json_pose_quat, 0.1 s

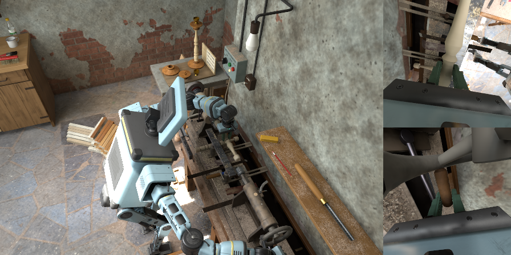R 538 -722 950, 71 3 -71, 71 2 71, 23. L 525 -45 1108, 1 0 -100, -100 1 -1, 27. Base. Camera -53 -1105 2450, 22 65 -72, 94 -33 -1
{"right": {"position": [0.538, -0.722, 0.950], "rotation": [0.264, 0.641, 0.665, 0.277], "gripper": 0.023}, "left": {"position": [0.525, -0.045, 1.108], "rotation": [0.001, -0.702, 0.712, -0.004], "gripper": 0.027}, "base": [0.000, 0.000, 0.000]}

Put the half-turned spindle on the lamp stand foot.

{"right": {"position": [0.534, -0.723, 0.956], "rotation": [0.269, 0.639, 0.666, 0.276], "gripper": 0.020}, "left": {"position": [0.524, -0.042, 1.113], "rotation": [0.005, -0.702, 0.712, -0.011], "gripper": 0.000}}
